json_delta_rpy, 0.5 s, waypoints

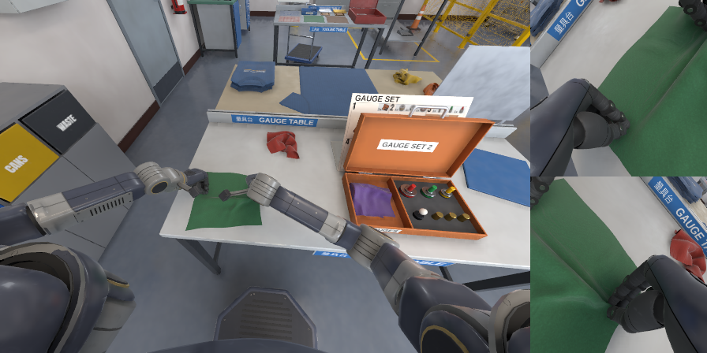R 468 81 16, 1 0 -100, 96 29 1, 0, tips 15 37 125, 20 52 126, 4 52 126, -12 47 122, -27 49 109. L 470 273 15, -1 0 -100, -94 33 1, 0, tips 13 -48 124, 21 -52 126, 3 -45 125, -13 -47 122, -28 -49 109. Base. Head 5 52. Camera 106 8 607, 61 5 -79, 9 -100 0

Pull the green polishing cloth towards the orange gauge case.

{"right": {"position": {"x": 0.1, "y": -1.3, "z": -4.8}, "rotation": {"roll": 0.1, "pitch": 0.7, "yaw": -0.1}, "thumb": {"thumb_x": 4.2, "thumb_y": 30.6, "thumb_z": -13.8}, "index": {"index_x": -0.1, "index_y": -15.6, "index_z": -6.7}, "middle": {"middle_x": 0.8, "middle_y": -9.8, "middle_z": -5.1}, "ring": {"ring_x": 0.0, "ring_y": -0.1, "ring_z": 0.0}, "little": {"little_x": 0.2, "little_y": 0.3, "little_z": 0.0}}, "left": {"position": {"x": -0.2, "y": 3.9, "z": 9.4}, "rotation": {"roll": 0.5, "pitch": 0.3, "yaw": 0.2}, "thumb": {"thumb_x": 5.5, "thumb_y": -26.6, "thumb_z": -13.6}, "index": {"index_x": -1.6, "index_y": 18.2, "index_z": -8.3}, "middle": {"middle_x": 2.2, "middle_y": 6.3, "middle_z": -3.4}, "ring": {"ring_x": 0.0, "ring_y": -0.7, "ring_z": 0.0}, "little": {"little_x": 0.1, "little_y": 0.0, "little_z": 0.0}}, "base": {"forward": -0.1, "left": 0.6, "turn_left": 0.0}}
